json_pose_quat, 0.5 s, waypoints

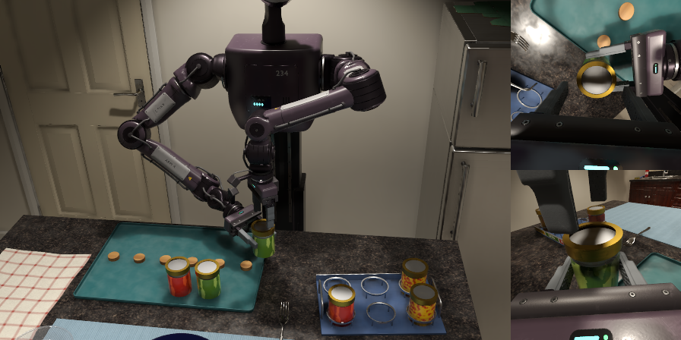R 401 -2 103, 63 75 -21, 76 -64 0, 63. L 400 1 187, 0 1 -100, -85 -53 0, 82. Base. Camera 1720 225 1101, -85 -16 -49, -16 99 -4
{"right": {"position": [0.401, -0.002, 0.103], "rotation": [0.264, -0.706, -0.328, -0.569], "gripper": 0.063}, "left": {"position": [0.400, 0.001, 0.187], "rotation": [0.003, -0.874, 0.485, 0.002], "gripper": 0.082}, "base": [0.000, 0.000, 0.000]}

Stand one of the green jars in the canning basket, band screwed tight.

{"right": {"position": [0.400, 0.000, 0.104], "rotation": [0.265, -0.705, -0.328, -0.570], "gripper": 0.051}, "left": {"position": [0.401, 0.000, 0.148], "rotation": [0.000, -0.880, 0.475, 0.000]}}
